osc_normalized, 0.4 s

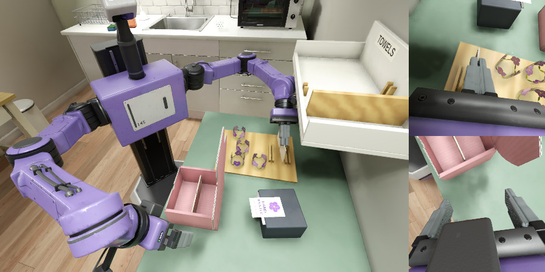R 615 -178 949, -9 42 -90, 87 47 14, 94. L 555 313 880, 58 -52 -63, -67 -74 0, 2. Base. Camera 838 -204 1418, -62 39 -68, 58 82 -6

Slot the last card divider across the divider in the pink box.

[0.000, 0.000, 0.000, 0.000, 0.000, 0.000, -1.00, -0.335, -0.320, 0.336, 0.037, 0.164, 0.326, 1.00, 0.000, 0.000, 0.000]
